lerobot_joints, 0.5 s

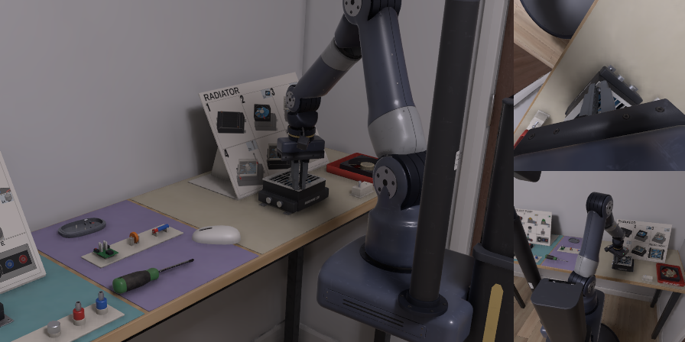R joints 23 31 103 0 47 -166, 413 -149 77, -1 0 -100, 60 80 0, 8. Torso joints 491. Base. Camera -452 1210 692, 56 -76 -34, -80 -60 3
{"j1.pos": 22.9, "j2.pos": 30.7, "j3.pos": 102.6, "j4.pos": -0.2, "j5.pos": 47.1, "j6.pos": -165.9, "grip.pos": 7, "t1.pos": 491.5, "forward.pos": 0.0, "left.pos": 0.0, "turn_left.pos": 0.0}

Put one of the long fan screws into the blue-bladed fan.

{"j1.pos": 22.9, "j2.pos": 30.8, "j3.pos": 102.6, "j4.pos": 0.0, "j5.pos": 46.9, "j6.pos": -128.9, "grip.pos": 0, "t1.pos": 491.5, "forward.pos": 0.0, "left.pos": 0.2, "turn_left.pos": 0.0}
